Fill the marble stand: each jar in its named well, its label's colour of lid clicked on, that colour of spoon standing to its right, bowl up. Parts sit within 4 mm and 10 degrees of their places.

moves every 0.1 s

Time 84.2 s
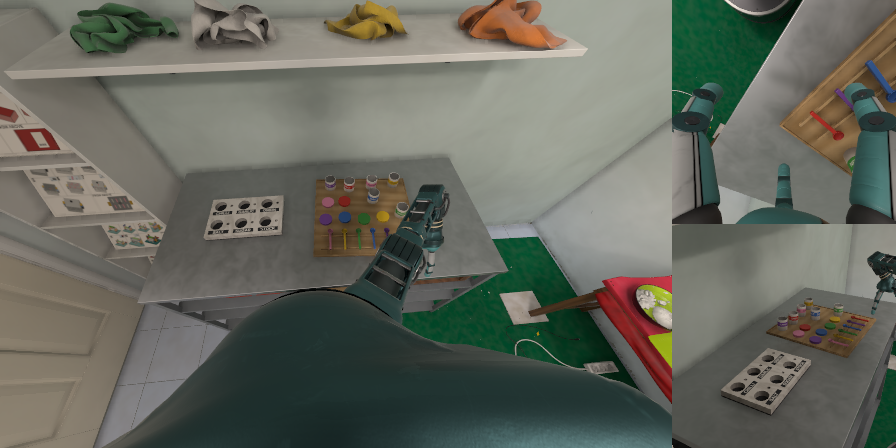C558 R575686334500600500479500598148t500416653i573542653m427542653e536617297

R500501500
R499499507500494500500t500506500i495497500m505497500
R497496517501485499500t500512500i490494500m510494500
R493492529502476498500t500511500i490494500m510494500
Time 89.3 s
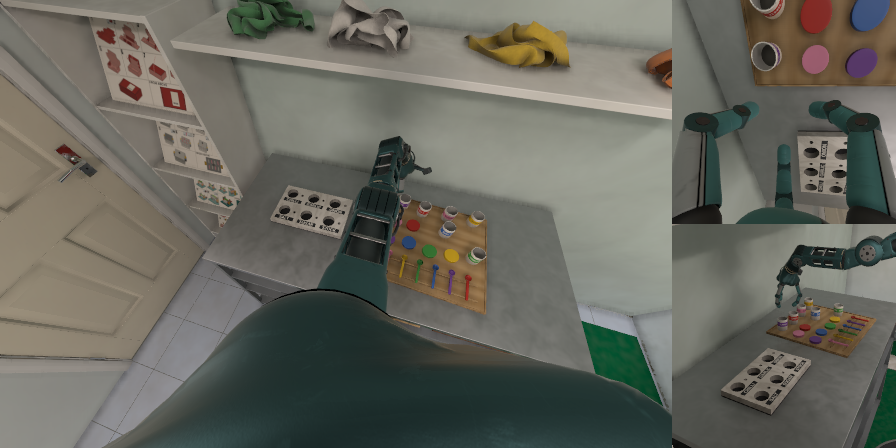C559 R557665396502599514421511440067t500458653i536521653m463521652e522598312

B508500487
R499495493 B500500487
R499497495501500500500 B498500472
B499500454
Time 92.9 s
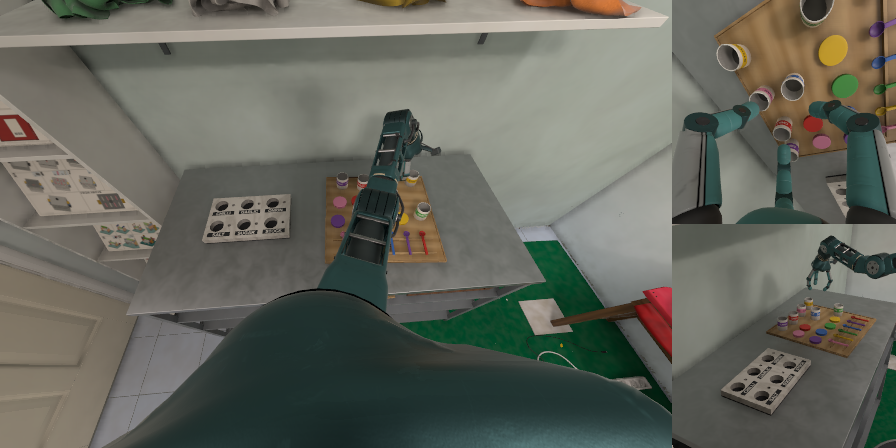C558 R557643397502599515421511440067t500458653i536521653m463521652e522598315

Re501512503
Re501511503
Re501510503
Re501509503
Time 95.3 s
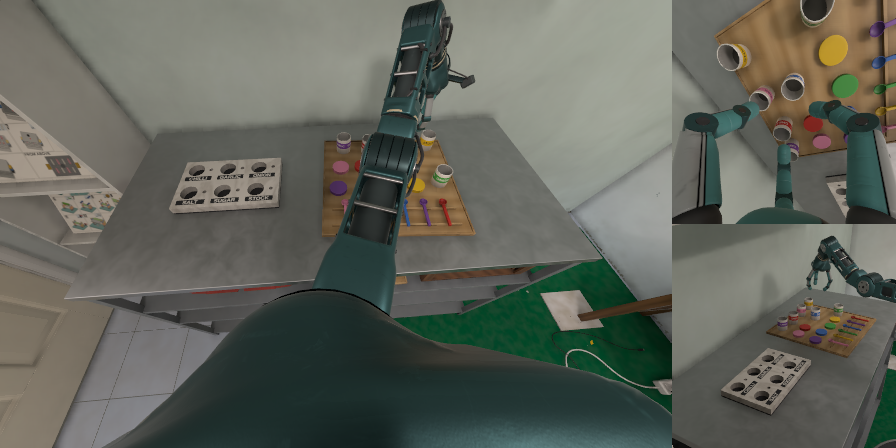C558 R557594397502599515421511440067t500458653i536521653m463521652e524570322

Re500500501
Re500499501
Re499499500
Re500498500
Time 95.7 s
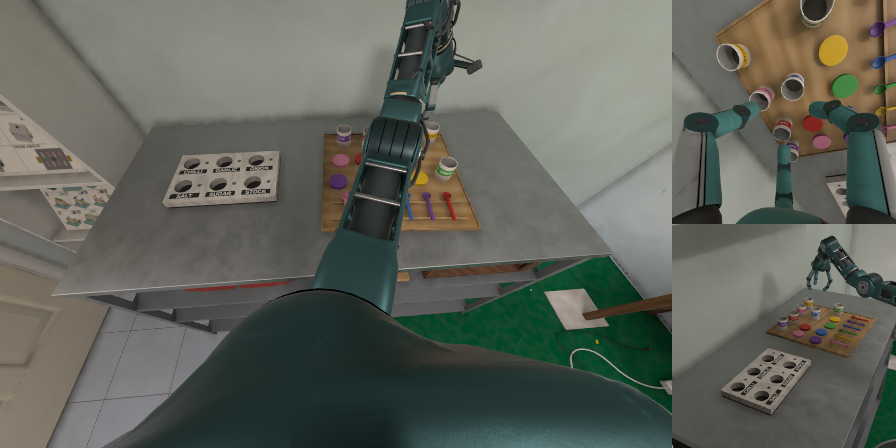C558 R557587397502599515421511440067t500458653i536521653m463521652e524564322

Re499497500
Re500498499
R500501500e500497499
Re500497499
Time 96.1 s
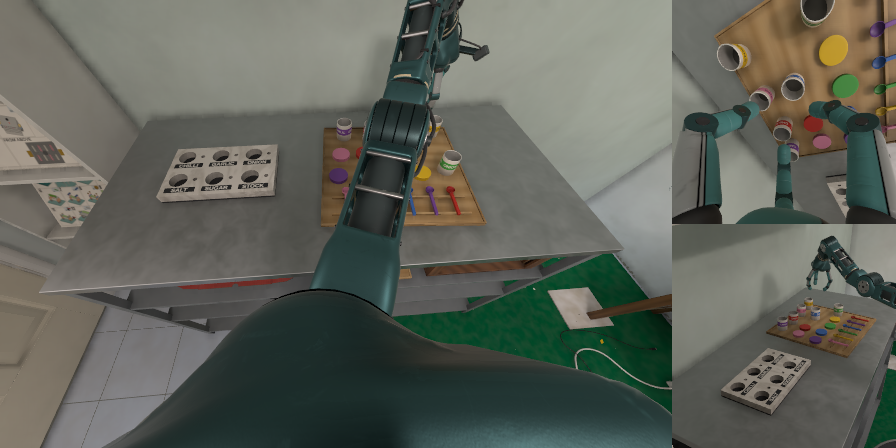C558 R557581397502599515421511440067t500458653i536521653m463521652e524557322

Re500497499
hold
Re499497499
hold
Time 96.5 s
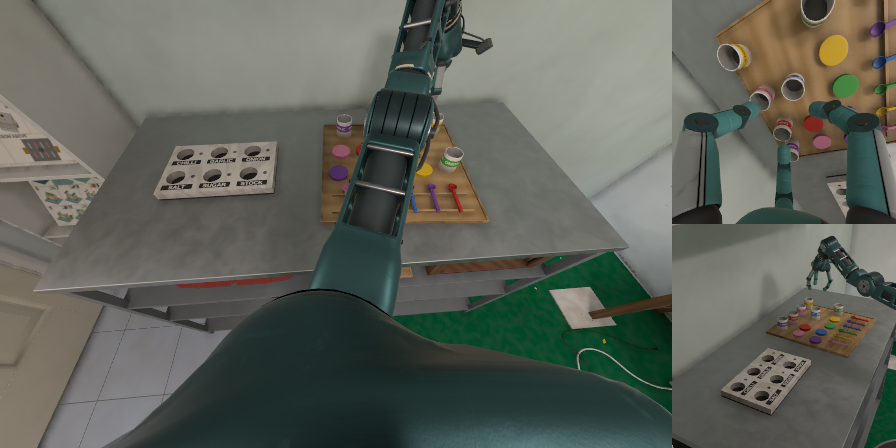C558 R557578397502599515421511440067t500458653i536521653m463521652e524553322

hold
hold
hold
R500512500
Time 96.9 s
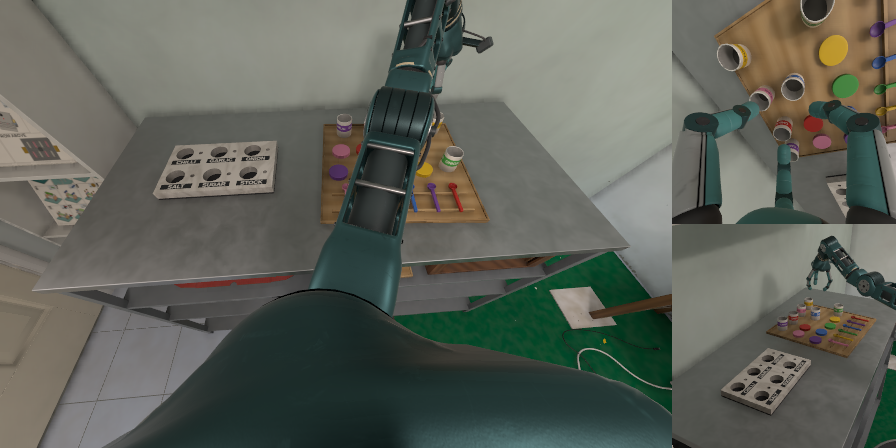C558 R557578397502599516421511440067t500458653i536521653m463521652e524553322

R500523500500501500500
R501533500
R501537500
R501535499
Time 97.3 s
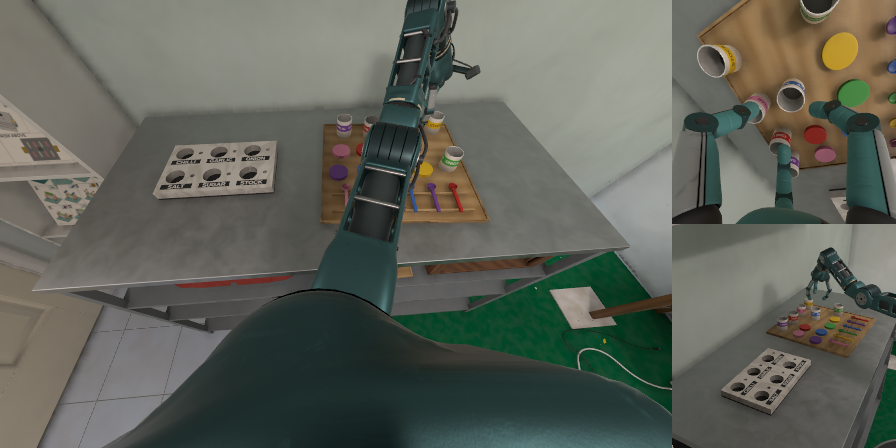C558 R557592397502599515420511441067t500458653i536521653m463521652e524567322

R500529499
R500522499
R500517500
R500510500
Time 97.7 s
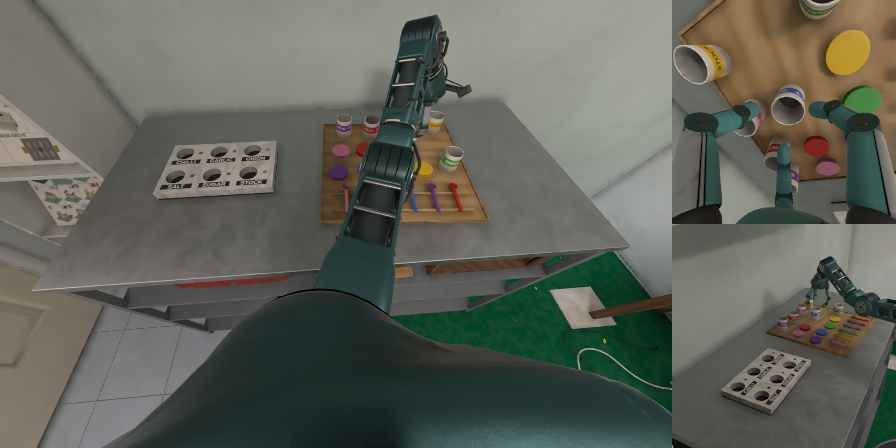C558 R557601397502599515420511441067t500458653i536521653m463521652e524576322

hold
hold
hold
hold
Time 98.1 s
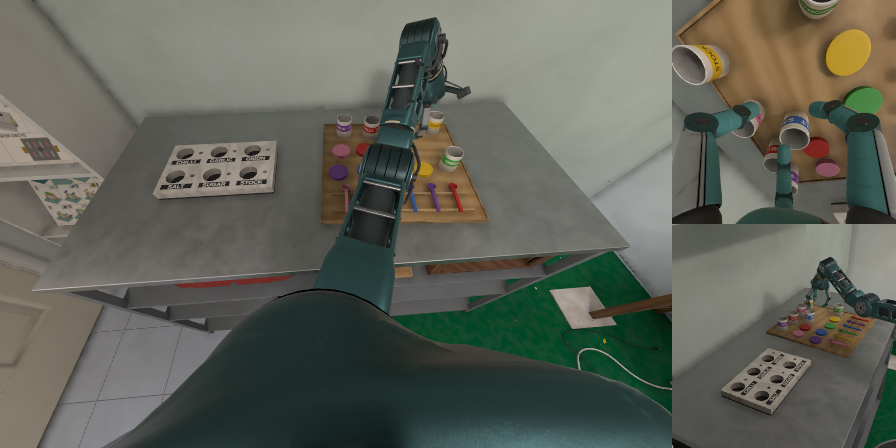C558 R557601397502599515420511441067t500458653i536521653m463521652e524576321

hold
R491499502
R483498503
R478499504500501500500
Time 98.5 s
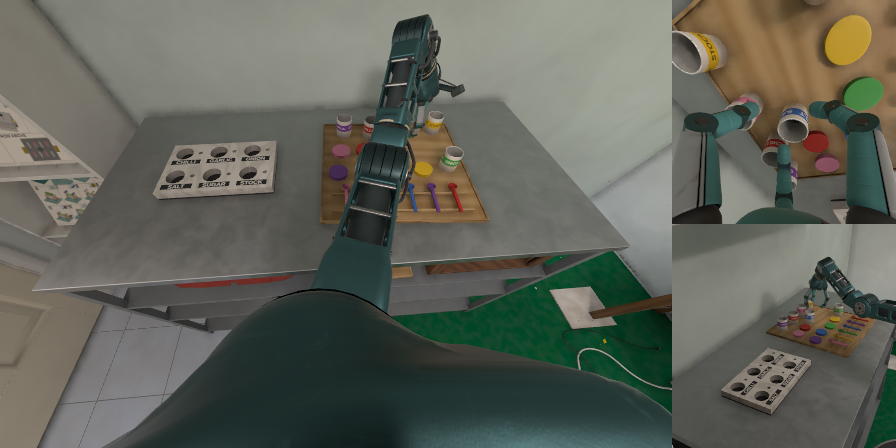C558 R552600398502599515420511441067t500458653i536521653m463521652e522576322

R477501504
R480502503
R486503502
R492503501
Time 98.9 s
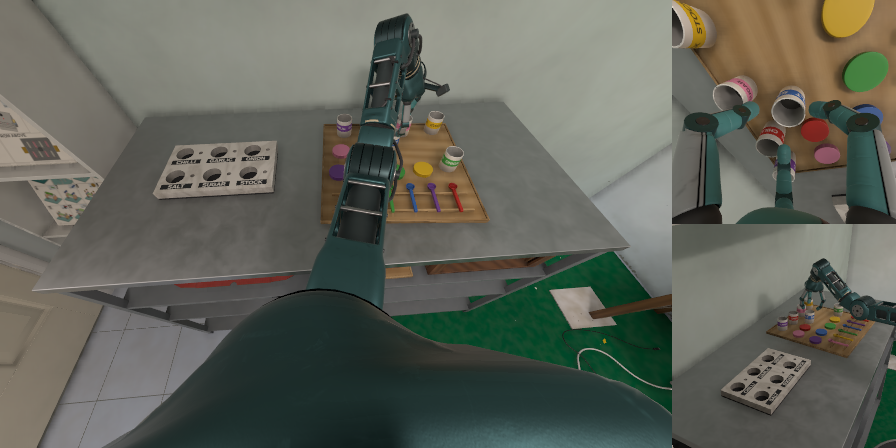C558 R545600399502599515420511441067t500458653i536521653m463521652e517577323

hold
hold
hold
R501507500500499500500
R501515500
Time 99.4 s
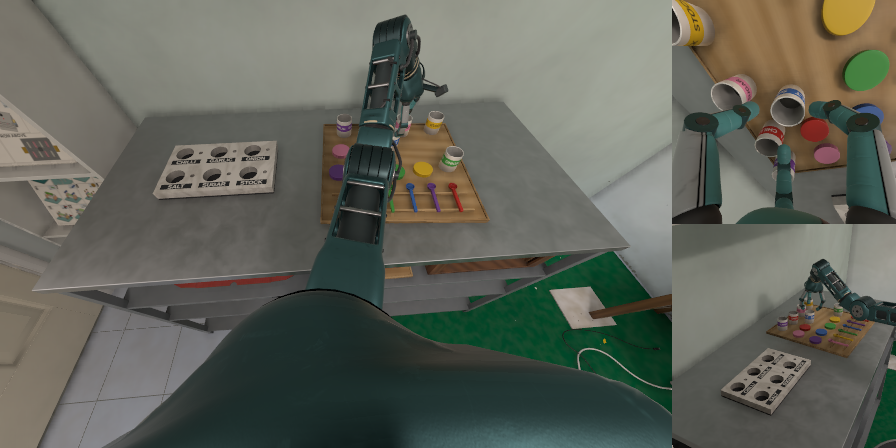C558 R545601399502599515420511441067t500458653i536521653m463521652e517578323

R501521500
R501522500
R500518499
R500512500t500503500i497498500m502499500
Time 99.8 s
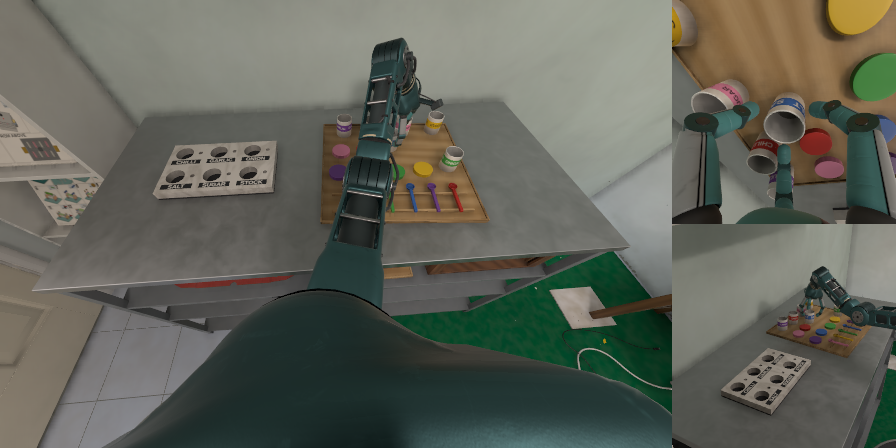C558 R545610399502599515420511441067t500458653i536521653m463521652e517584322

R500507500t500509500i492496500m507496500
R500505500t500512500i489494500m510494500
Rt500513500i489494500m511494500
Rt500512500i489494500m511494500
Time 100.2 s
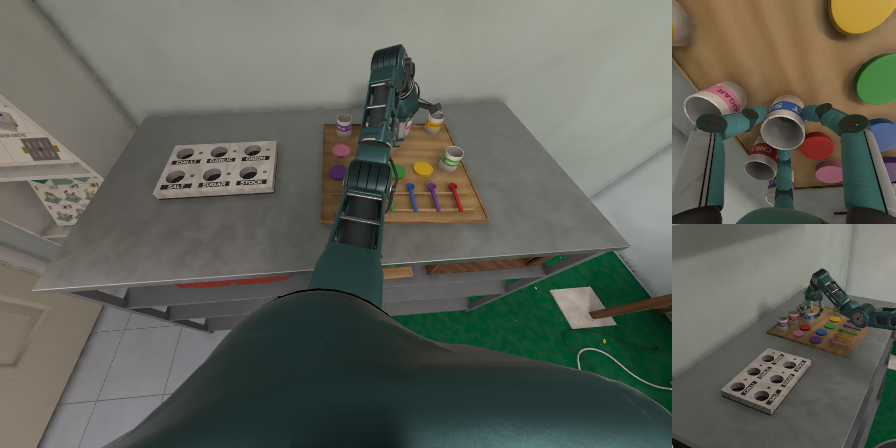C558 R545612399502599515420511441047t500469653i528516653m471516653e517585322

Rt500502499i497498499m502499499
Rt500505497i492496496m507496497
Rt500509495i488493493m512493494
Rt500511496i486492494m513492495
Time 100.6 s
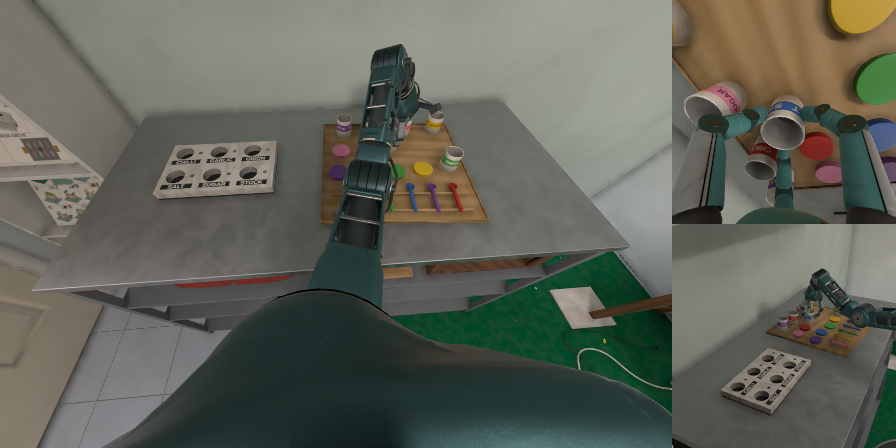C558 R545612399502599515420511441045t500470653i526515652m472516653e517585321

Ri487493495
hold
hold
R496489499500498500500
R490477497499495500500
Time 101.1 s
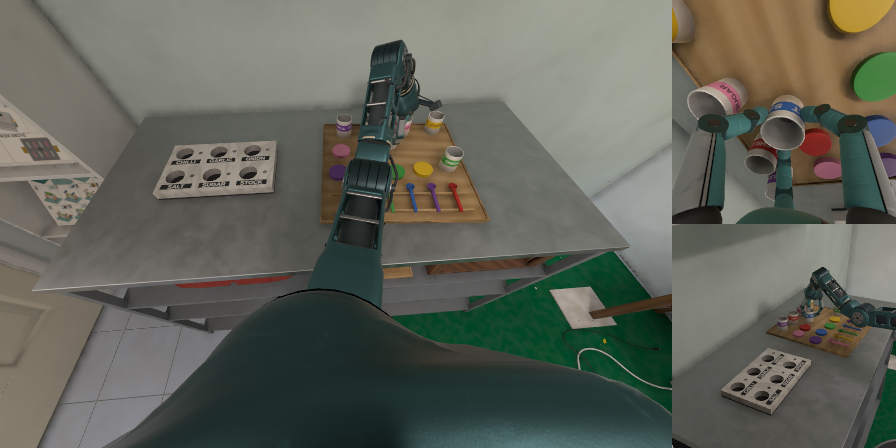C558 R544608399502599515422511439044t500470652i526515652m473516652e516585322

R472475493499492500500
R454481491498489500500
R444487493498488500500
R442490496499489500500
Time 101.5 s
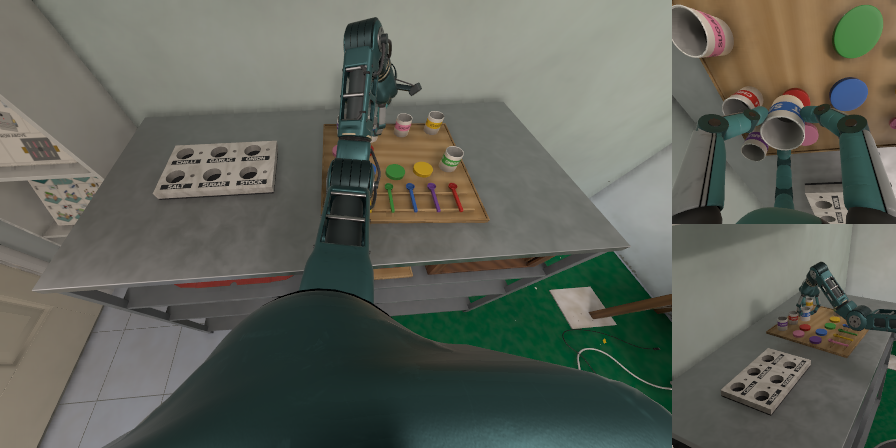C558 R524600396500599514432510427044t500470652i526515652m473516652e509585323

R441493497500490500500
R442494497500491500500
R441494497500490501500
R442495496500490501500
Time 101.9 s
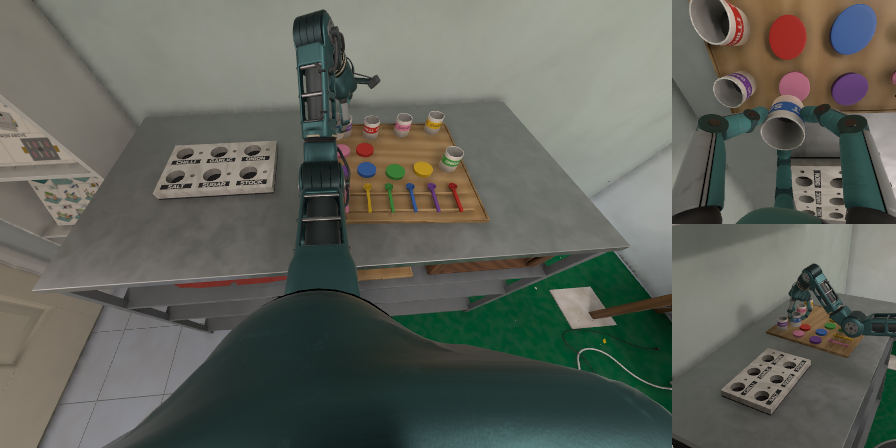C558 R497597394498599514444510418044t500470652i526515652m473516652e494587323

R442496495500490500500
R442497493500490500500
R442497492499490501500
R442497490499489501500
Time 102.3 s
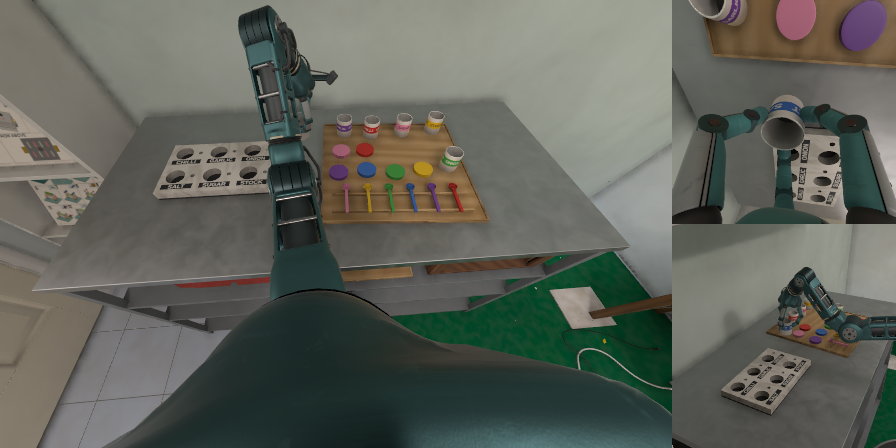C558 R472595391495599513458510410044t500470652i526515652m473516652e480586321

R443498488500489500500
R444499487501489500500
R443500486500489501500
R443500484500489501500
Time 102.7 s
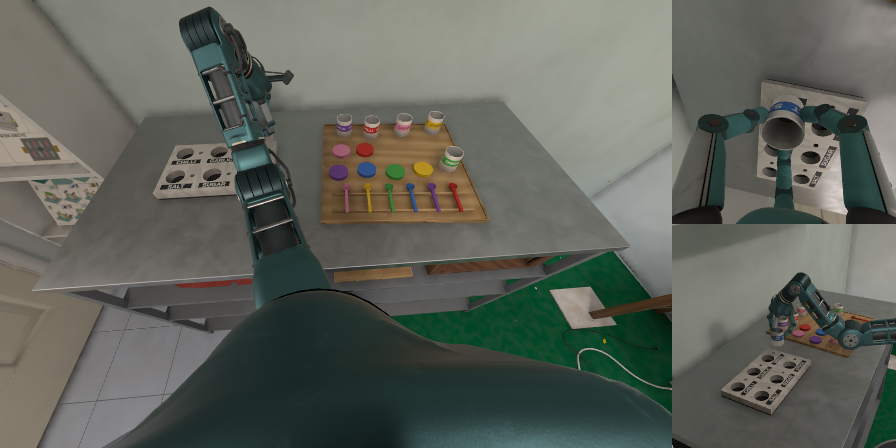C558 R446594385493599512474510404044t500470652i526515652m473516652e467585317

R445500482500489500500
R445501481500488500500
R445501479500488501500
R446502478500488501500
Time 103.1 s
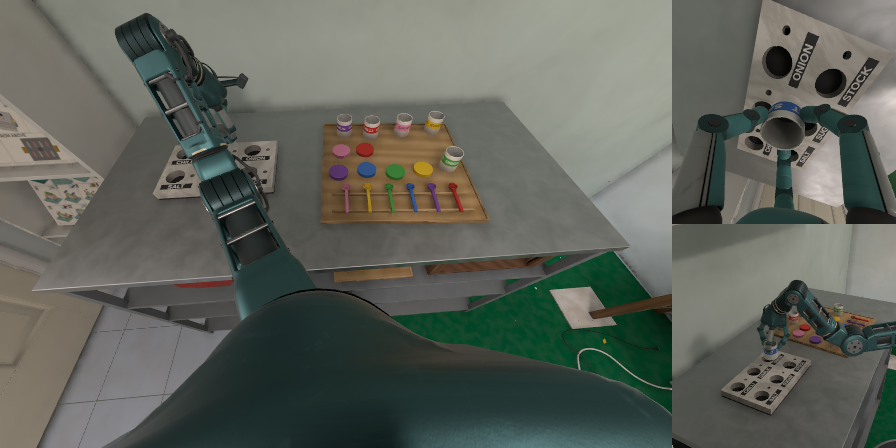C558 R422594376491599511491510401044t500470652i526515652m473516652e454583311

R447503477500488500500
R447503476500487500500
R448503475501486501500
R451503475501486501500
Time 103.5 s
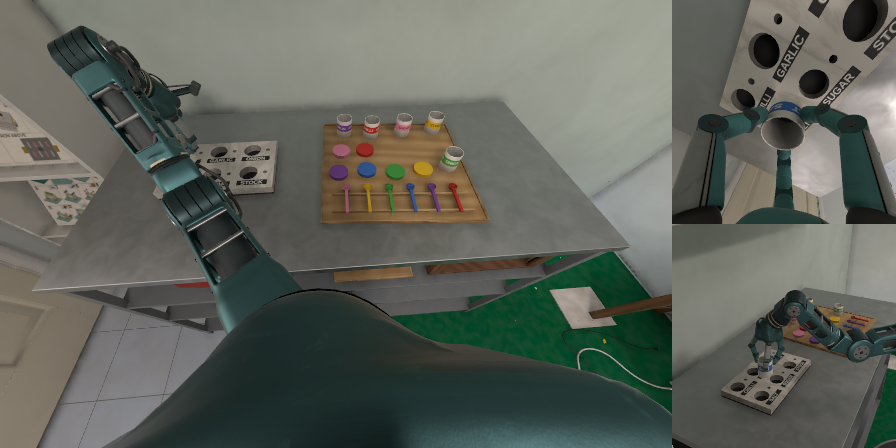C558 R398595365489599509512511401044t500470652i526515652m473516652e444580303

R458504478500486501500
R466505482500486501500
R481510490500490501500
R494514497500495500500
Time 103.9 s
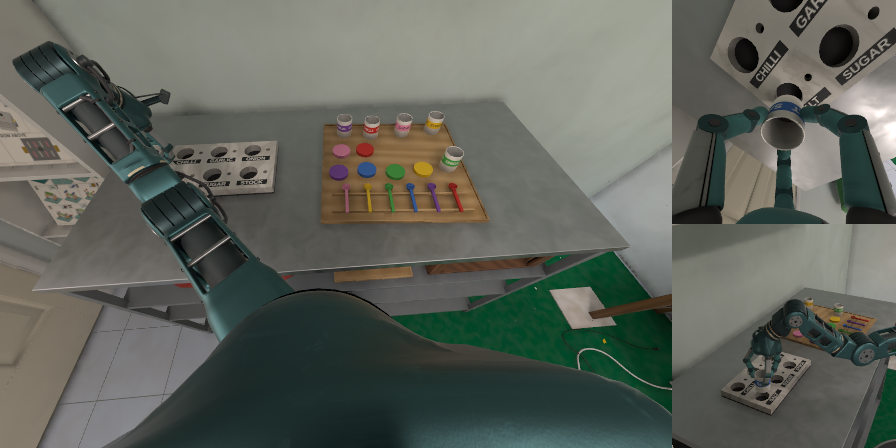C558 R386598358487599507528511405044t500470652i526515652m473516652e438579299

R499511500
hold
hold
hold
R501501500
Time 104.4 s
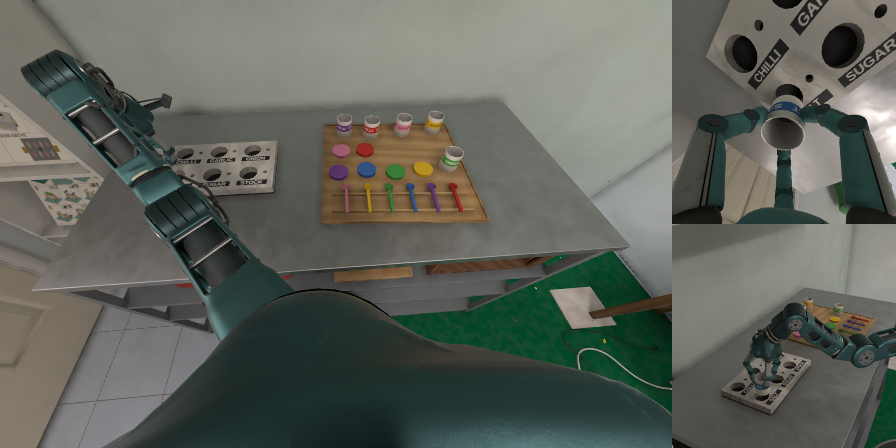C558 R386600358487599507529511405044t500470652i526515652m473516652e438581298

R501502501
R502509504
R503515506
R502511504
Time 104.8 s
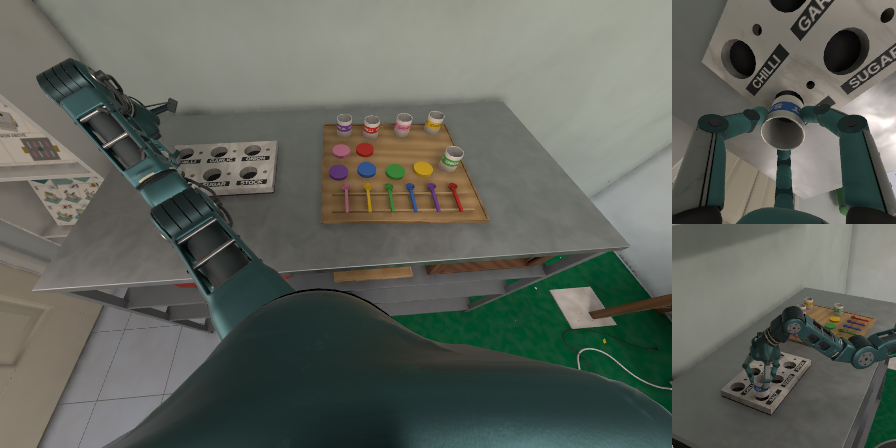C558 R387604360488599507529510405044t500470652i526515652m473516652e439583299

R501504501
hold
hold
hold
hold
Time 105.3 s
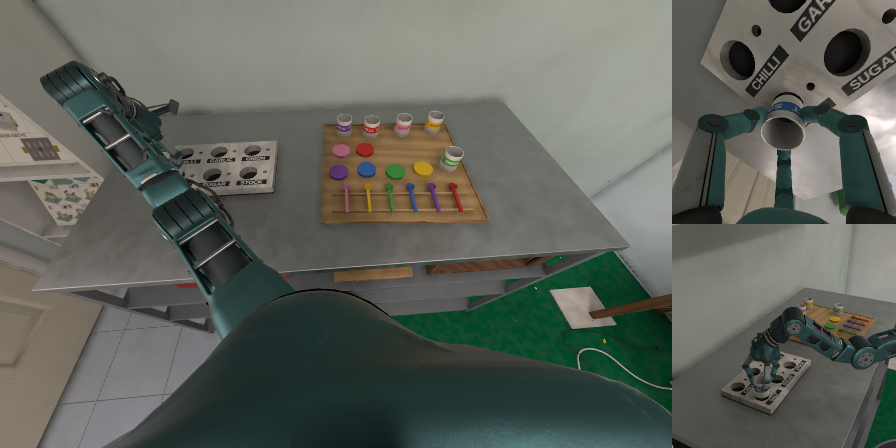C558 R387604360487599507529511405044t500470652i526515652m473516652e440583299

R500502501
R499504501
R499506500
R500507500
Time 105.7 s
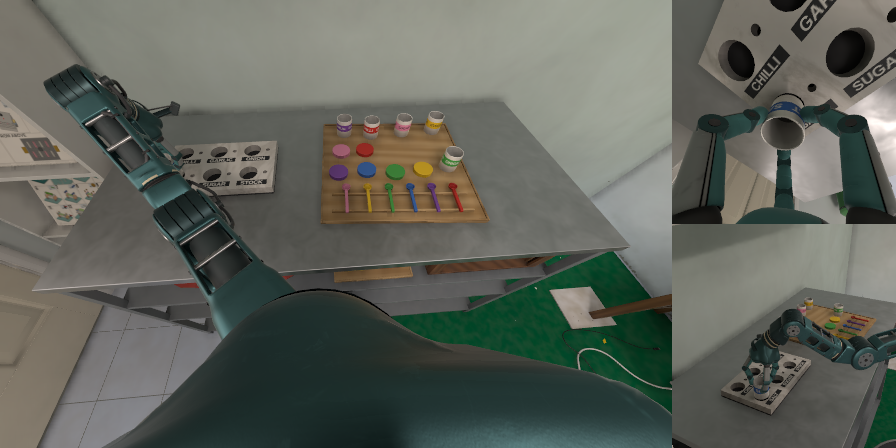C558 R387606360487599507529510405044t500470652i526515652m473516652e440584299

R500506500
R500506500i489492496m512492495
R500507500
R500507500
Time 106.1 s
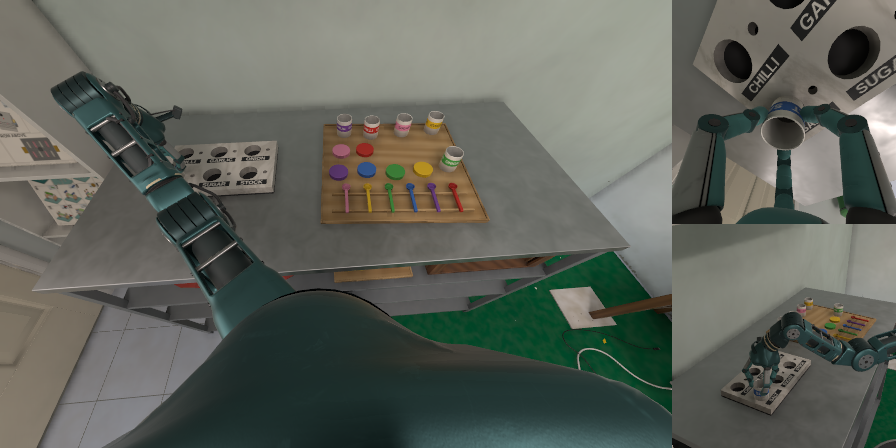C558 R386608360487599507529511405044t500470652i526515652m473516652e440586298

R500506500
R500506500
R501506500
R501507500
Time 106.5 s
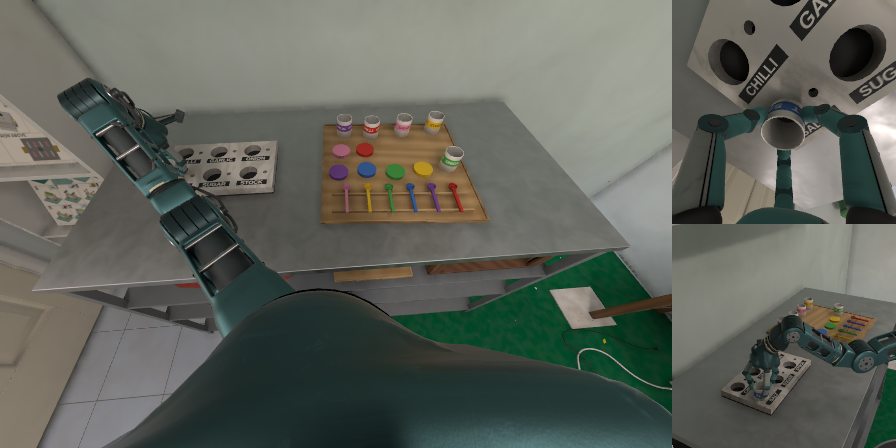C558 R387611360487599507529511405044t500470652i526515652m473516652e440587298

R500507500
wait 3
Rt500506498i493495498m507496498
Rt500501500i499500500m501500500
Rt500499500i501500500m499500500
Rt500498500i501501500m499501500
Rt500498500i502501500m499501500
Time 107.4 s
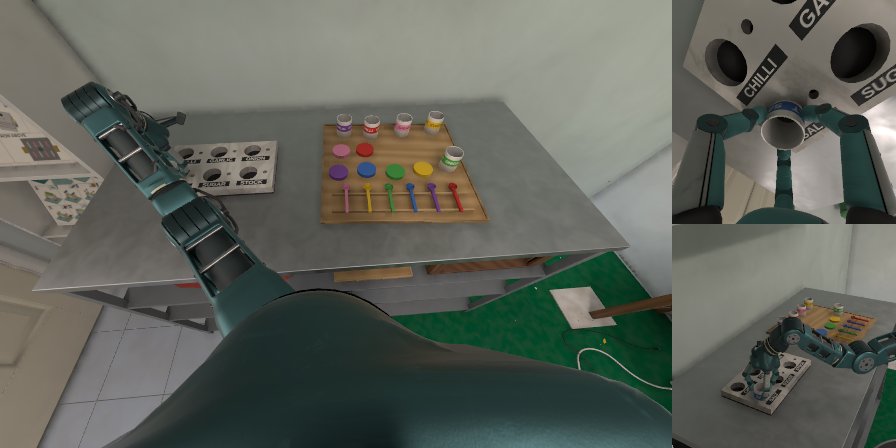C558 R387612360487599507529511405049t500468653i528516653m471517653e440588298

Rt500498500i502501500m498501500
Rt500492500i506504500m494504500
hold
Rm496502500
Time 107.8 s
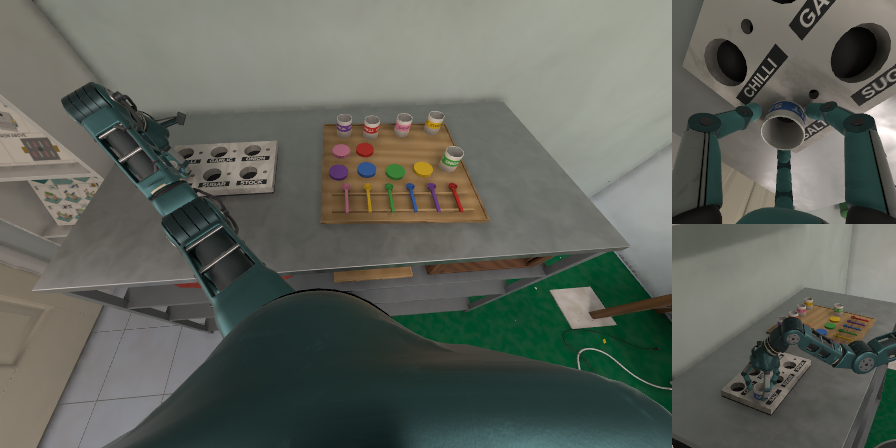C558 R387612360487599507529511405062t500460653i534519653m466520653e440588298

hold
hold
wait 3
R501487500500501500500t500498500i502501500m498501500
R505474501498503500500
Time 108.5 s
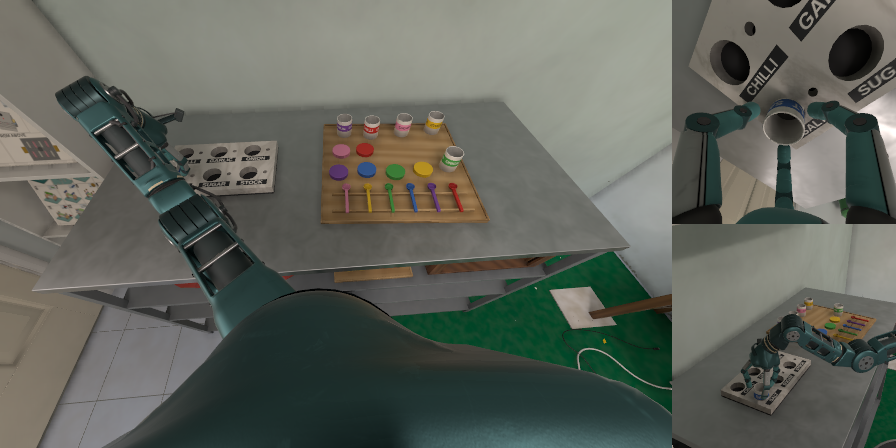C558 R387608360487599507528510405065t500459653i535520653m465520653e440587298

R524473506494509498500
R545480512489514497500
R556487516489515496500
R560492517490513496500
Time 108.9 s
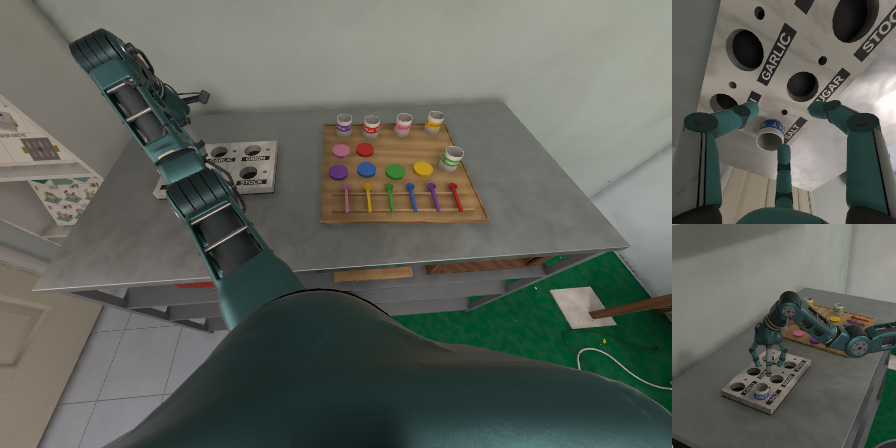C558 R407600365492600495509496400067t500458653i536521653m464521653e445578305

R560495515491512496500
R560497514492511496500
R560498514493510496500
R561498514493510496500
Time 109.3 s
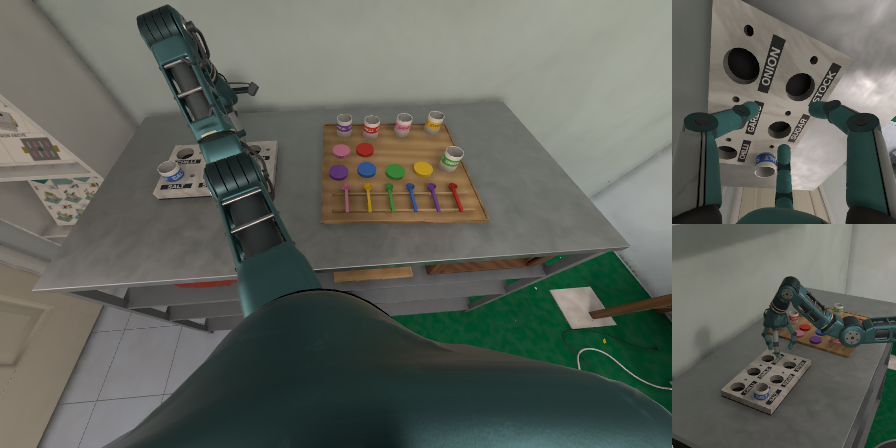C558 R434598372496599484492484402067t500458653i536521653m464521653e458577314

R562499513494511496500
R561499512495510496500
R561499511495510497500
R562499510496510497500
